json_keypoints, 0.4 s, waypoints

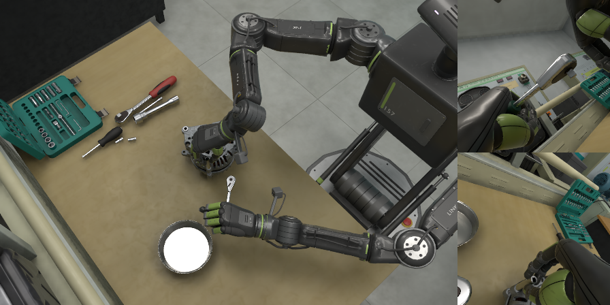R 547 -285 898, 1 0 -100, 76 -65 1, 5, tips 15 38 124, 23 58 125, 6 57 125, -10 41 62, -21 39 56. L 664 -165 904, 63 -63 -46, -30 35 -89, 0, tips 24 -67 106, 21 -45 62, 6 -40 64, -10 -39 62, -18 -34 50. Camera 855 181 1968, -30 -37 -88, -76 65 -1
{"right": {"points": [545.4, -284.9, 1017.7, 537.7, -276.7, 897.6, 556.5, -292.7, 897.8], "thumb": [15.2, 37.8, 123.8], "index": [23.3, 58.4, 125.5], "middle": [6.5, 56.5, 124.7], "ring": [-9.9, 40.5, 62.5], "little": [-21.3, 39.2, 56.4]}, "left": {"points": [588.9, -89.4, 959.3, 661.0, -161.6, 895.5, 667.0, -168.6, 913.3], "thumb": [24.3, -67.0, 105.9], "index": [21.2, -45.2, 62.1], "middle": [5.6, -40.2, 63.8], "ring": [-10.1, -38.7, 61.6], "little": [-17.8, -33.7, 49.6]}}

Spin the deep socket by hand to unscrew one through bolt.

{"right": {"points": [543.7, -285.6, 1018.4, 536.6, -286.8, 898.2, 556.4, -284.2, 898.7], "thumb": [15.5, 45.6, 121.4], "index": [23.1, 53.8, 124.0], "middle": [6.0, 53.9, 123.6], "ring": [-9.9, 41.0, 58.3], "little": [-20.6, 40.2, 53.2]}, "left": {"points": [588.6, -90.0, 960.1, 660.5, -162.2, 896.0, 666.6, -169.1, 913.7], "thumb": [25.8, -84.0, 90.5], "index": [20.2, -40.4, 60.2], "middle": [5.7, -40.3, 63.8], "ring": [-11.1, -40.9, 58.3], "little": [-16.0, -36.4, 49.2]}}
